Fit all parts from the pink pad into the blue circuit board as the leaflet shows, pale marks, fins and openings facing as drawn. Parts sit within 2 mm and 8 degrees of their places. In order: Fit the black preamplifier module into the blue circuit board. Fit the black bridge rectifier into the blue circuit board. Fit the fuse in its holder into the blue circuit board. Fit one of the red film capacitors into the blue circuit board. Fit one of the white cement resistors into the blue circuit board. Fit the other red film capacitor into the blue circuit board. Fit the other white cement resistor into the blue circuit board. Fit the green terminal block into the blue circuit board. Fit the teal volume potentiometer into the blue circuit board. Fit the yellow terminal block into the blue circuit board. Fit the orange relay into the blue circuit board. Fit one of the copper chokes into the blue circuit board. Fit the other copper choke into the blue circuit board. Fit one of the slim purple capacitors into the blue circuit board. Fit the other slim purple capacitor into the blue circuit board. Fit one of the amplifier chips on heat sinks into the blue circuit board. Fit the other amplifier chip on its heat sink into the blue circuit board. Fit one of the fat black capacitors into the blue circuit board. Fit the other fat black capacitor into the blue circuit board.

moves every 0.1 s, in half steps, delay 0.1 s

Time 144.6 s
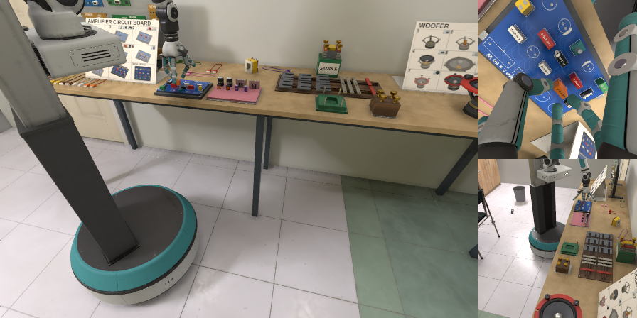C539 R432595525500600500402500520032t500477647i610464632m514519647r486520647l387463629e408442485

R604492486500480500500t500505500m497496500
R624498482500476500500t500505498i501500499m497496498r503496498l501500501
R630498482500474500500t500512494i496501504m493491495r506491495l505502504
R624500482499474499500t500501500i501500500m499499500r500499500l500501500
R611502484500476497500r499501501l499500499
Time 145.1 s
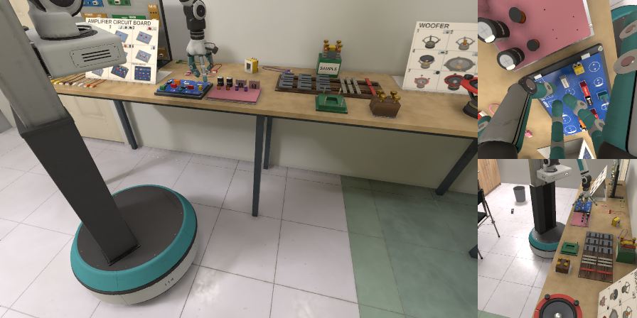C539 R464595521499600500400499498011t500487644i611464631m508511644r492511644l390464632e424447481

R583514488501482499500
R555526491501490499500
R525530494
R506522497499498499500t500499500i502499498
R499512499
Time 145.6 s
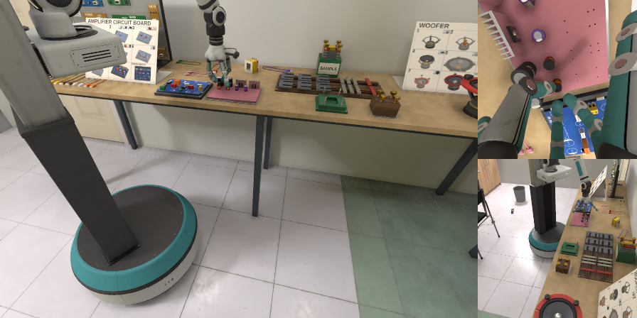C539 R477601519499600500401499488020t500482646i612464630m510514646r489514646l388464629e432455481

hold
Ri500500499
hold
hold
R499510499
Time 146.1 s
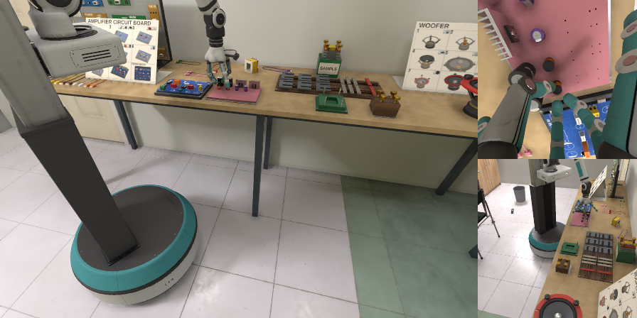C539 R477601519500600500401500488020t500481646i612464629m510514646r489514646l388464629e432455481

R497518500i500500501
R499520499
R499516499t500501500i500500501m499499500r501499500
R500510497t500505500m497496500r503497500
hold
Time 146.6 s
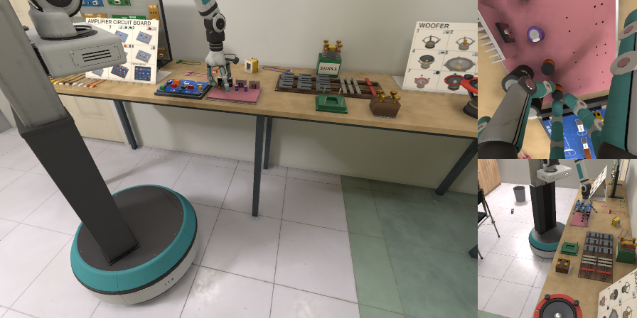C539 R477606520500600500401500488016t500484647i612464630m509513647r491513647l387464629e434458483

Rt500505500m497496500r503496500
Rt500501499m499499499r500499499
R499500499t500504497i499500500m498496497r502497498l502500502
Rt500505497i497501503m497496497l505501505
Ri496501504l506502505
Ri497501503l506502505
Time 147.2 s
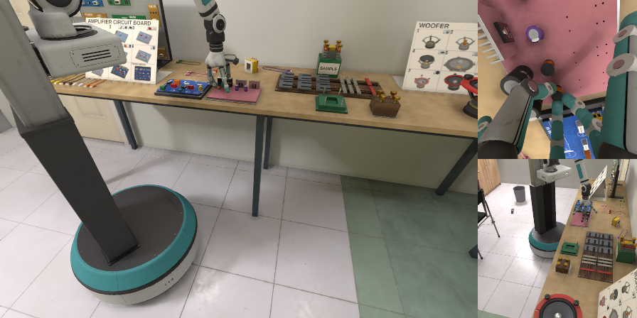C539 R477606520500600500401500488014t500485646i608465634m508512647r491512646l391464633e434458483

R500494497i497501502l505502504
R500488497l506502505
R500480497
R499474499
R493466499i503499498l501500500
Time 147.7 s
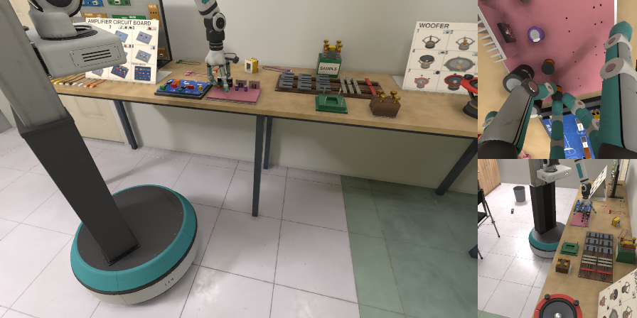C539 R477603520500600500401500488014t500485647i601467639m508512647r491512646l398467639e433456482

R479456499l498499499
R455458501l499500499
R425474501l502501501
R402488501m498496498l502501501
R394496502l502501501
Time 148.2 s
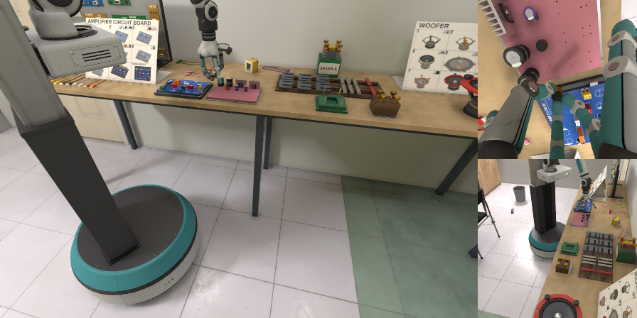C539 R465595520500600500401500488014t500485647i604466637m508512647r491512646l399467639e423447481

R408508501l503501501
R435522499
R465528500
R486524498501500501500
R497516497
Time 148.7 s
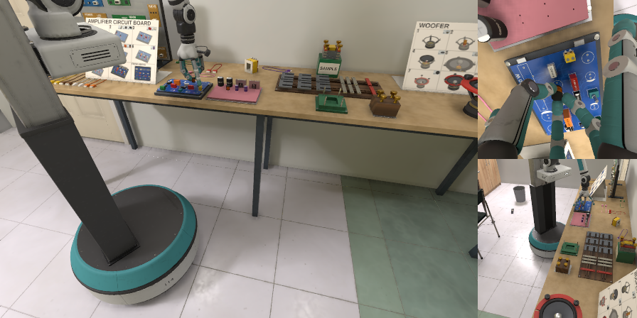C539 R446599521500600500401500488014t500485647i604466637m509512647r491512646l403469640e418446485

R500508497
hold
hold
hold
R500500497
R500502497
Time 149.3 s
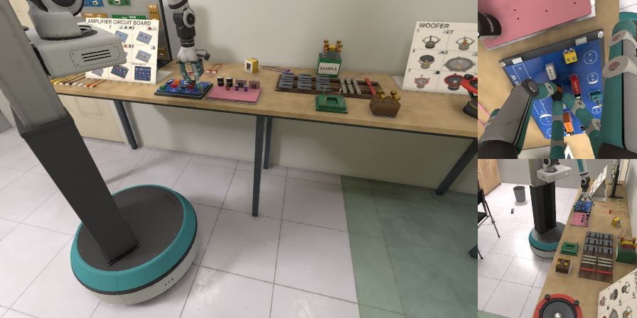C539 R446601521500600500401500488014t500485647i604466637m509512647r491512646l403469640e418447485

R500504497
R501504499
R501504499
R500502497
R500500497
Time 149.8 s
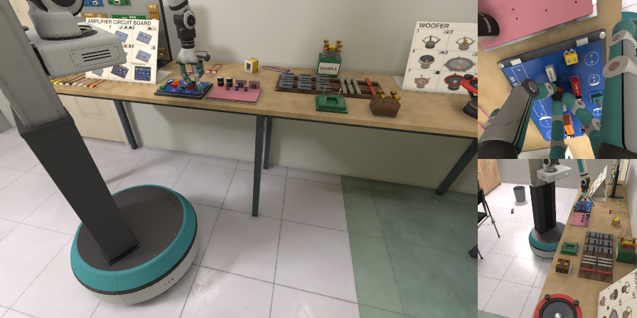C539 R446603521500600500401500488014t500485647i604466637m509512647r491512646l403469640e419448486

hold
hold
R500500497
R500502497t500503499m498497499
R500502497t500501500m499499500r501499500
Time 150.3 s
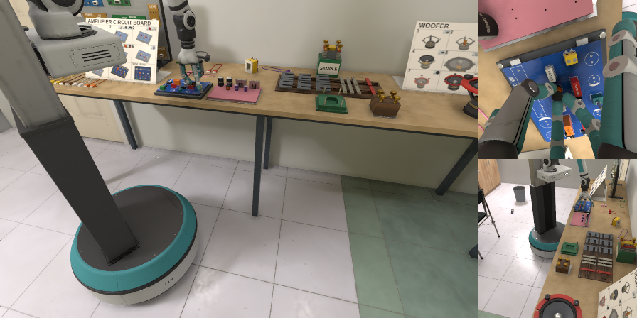C539 R446603521500600500401500488014t500485647i604466637m509512647r491512646l403469640e419449486

Rt500499500m500501500r500501500
hold
Rt500499499m501501499r499501499
Rt500499500r499501500
Rt500498500m502502500r498502500
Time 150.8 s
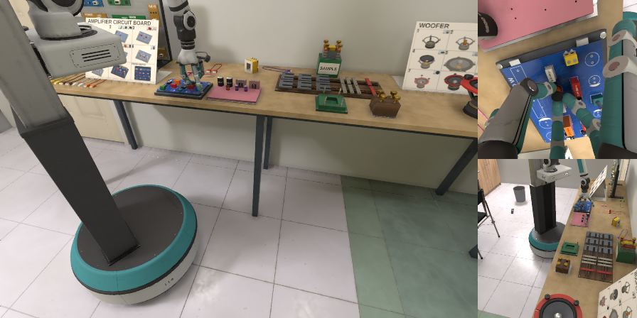C539 R446604521500600500401500488017t500483646i604466637m509513647r490514646l403469640e419449486

Rt500497500
Rm501501500r499501500
R500492497
R501486499
R501480499i502499498l496499498
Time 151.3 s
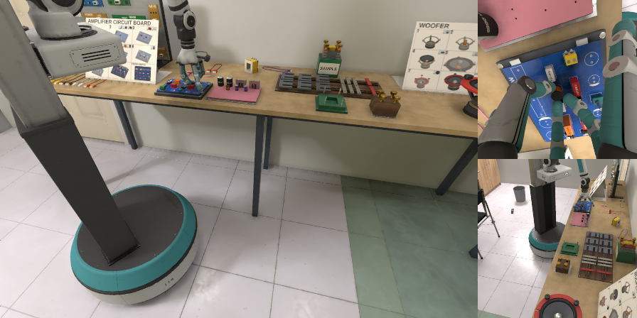C539 R447602521500600500401500488021t500481646i604466637m510515646r489515646l403469640e419448486

R503478497500498500500t500501500i505498496l490497494
R514478497l488496492
R532478495500496500500i507498494l490496492
R561486491500492500500i506498494l493498494
R585494489500490500500i504499497l496498496
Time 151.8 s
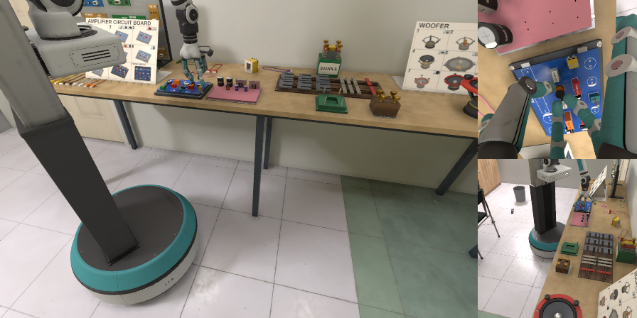C539 R454597520500600500401500484020t500482646i609464633m510515646r489515646l390464632e420446482

R603500487500488500500i504499496l497499498
R614500487500488500500
R609498487501488499500
R594498487501488499500
R569504491499492499500
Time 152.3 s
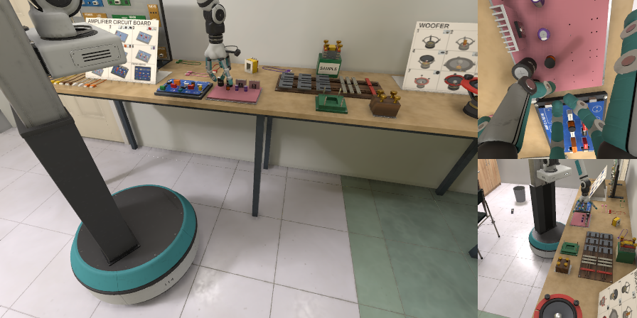C539 R484598517499600500404500473020t500482646i613463629m510515646r489515646l387463629e433454479

R544512495499494499500
R521516498
R506516497
R500510497
hold
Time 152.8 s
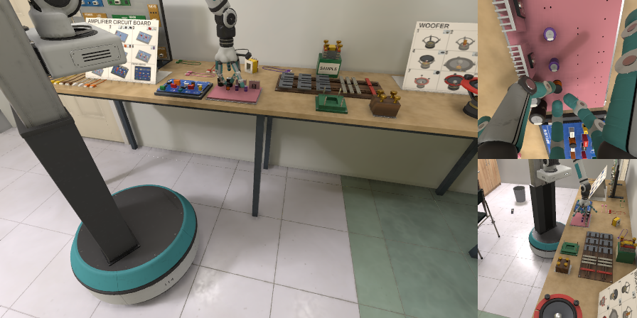C539 R488601517500600500404500471020t500482646i613463629m510515646r489515646l387463629e437458479

hold
hold
R500508500
R499518501
R497520500
R499514499t500501500m499499500r501499500
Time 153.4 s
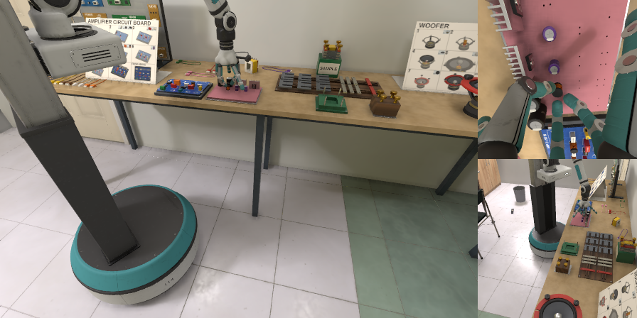C539 R488605517500600500404500471020t500482646i613463629m510515646r489515646l387463629e438461480

R500508497t500504500m497496500r503496500
hold
Rt500504500m497496500r503496500
Rt500501499m499499499r501499499
R499500499t500504497i497501503m498496497r502497497l502501502
Ri494502505l505502504
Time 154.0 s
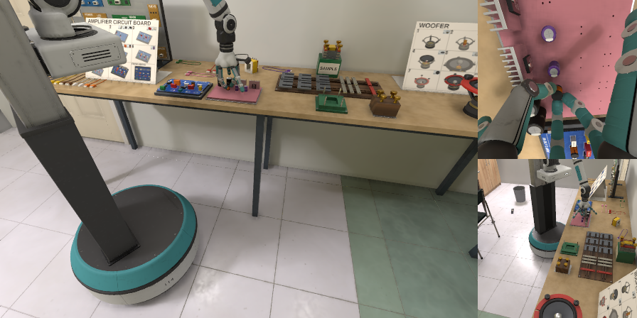C539 R488606517500600500404500471015t500484647i613463629m509513647r491512647l388463629e439461481

Rt500505498m497496498r503497498l506502505
Ri494502505l506502505
R500494497i494502505l506502505
R500488497i494502504l506502505
R499480499i494502504l505502504
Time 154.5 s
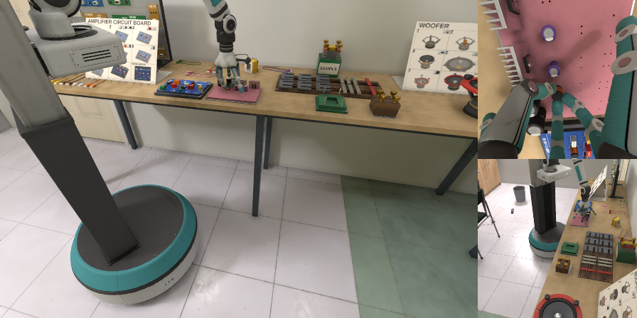C539 R488605517500600500404500471014t500485647i603466637m509512647r491512646l396466637e439461480

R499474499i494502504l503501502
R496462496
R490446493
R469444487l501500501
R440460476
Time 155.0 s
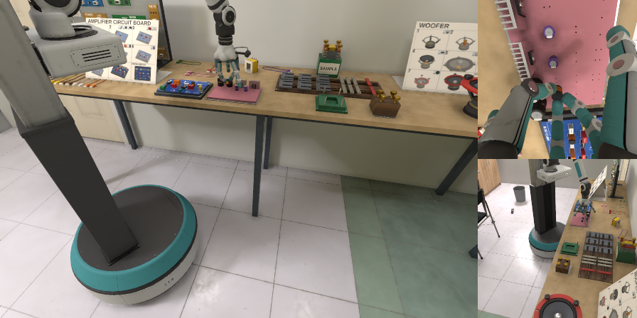C539 R485594516500600500404500471014t500485647i598468641m509512647r491512646l399467639e433452477

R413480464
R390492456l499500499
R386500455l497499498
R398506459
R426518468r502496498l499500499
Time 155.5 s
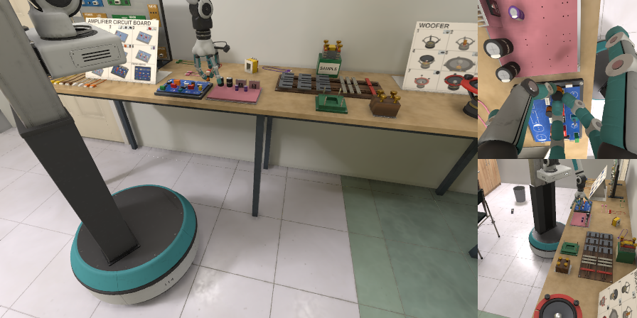C539 R458592506501600500404500471009t500488645i598468641m507510646r493510645l397467638e421441473

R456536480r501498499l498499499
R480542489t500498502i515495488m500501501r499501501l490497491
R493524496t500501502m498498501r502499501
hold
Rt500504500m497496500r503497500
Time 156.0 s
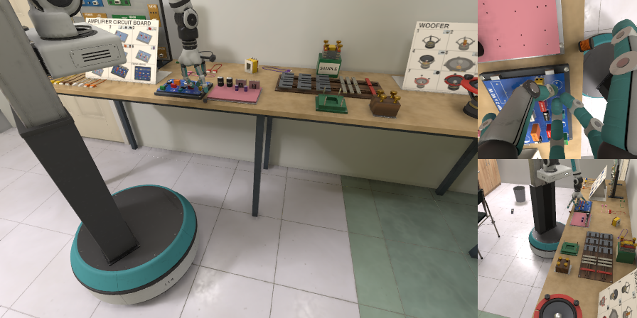C539 R452599503500600500404500471008t500488646i609465632m507509647r492510646l390464631e422443476

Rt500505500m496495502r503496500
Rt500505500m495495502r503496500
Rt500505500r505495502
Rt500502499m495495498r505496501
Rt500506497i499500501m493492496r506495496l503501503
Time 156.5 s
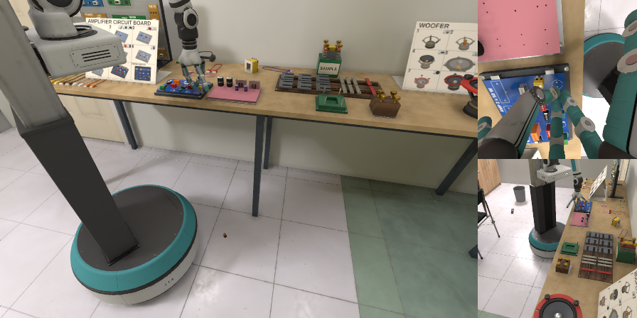C539 R452599503500600500404500471000t500494647i612464629m506506651r493507650l388464629e422443476

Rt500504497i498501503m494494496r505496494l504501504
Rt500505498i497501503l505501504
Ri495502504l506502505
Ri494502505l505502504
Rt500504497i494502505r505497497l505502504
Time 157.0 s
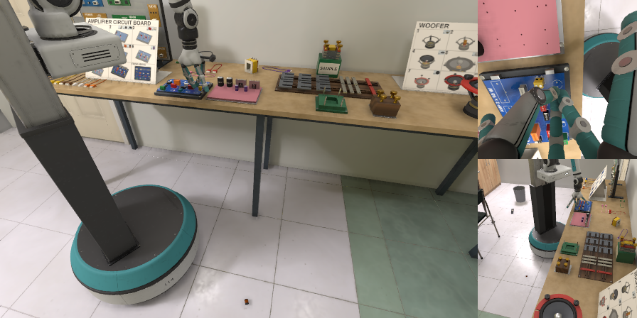C539 R452599503500600500404500471000t500493648i608465633m505503650r493505648l393465634e422443476

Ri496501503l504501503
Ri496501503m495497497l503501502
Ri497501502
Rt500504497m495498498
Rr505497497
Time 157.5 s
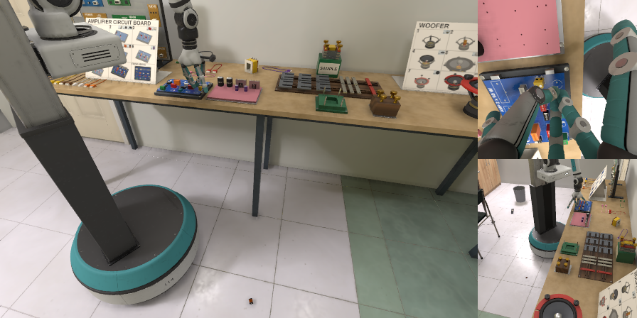C539 R452599503500600500404500471000t500493647i602467638m505503650r493505647l398467638e422443476

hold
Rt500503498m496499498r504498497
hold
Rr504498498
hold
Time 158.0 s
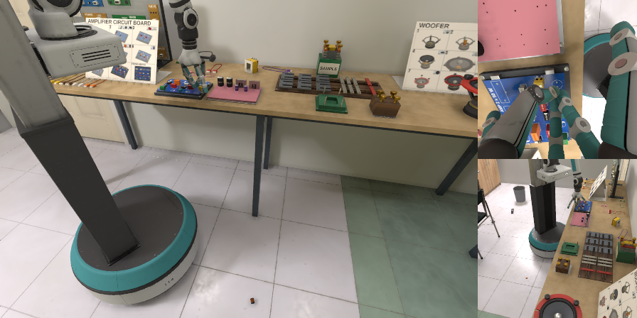C539 R452599503500600500404500471000t500492647i602467638m505503650r492505647l398467638e422443476

R500496497t500503498m496500499
R500484497t500497499i503499498m500505500r501502499l496499498
R500472489501508499500t500490500i508497494m501507497r497507500l492497494
R505462469501524499500t500486500i510497492m507515498r495510499l490497492
R511460442500542500500t500489500i508497493m506513497r496509500l494498495
R519474410501566501500t500495500m507511499
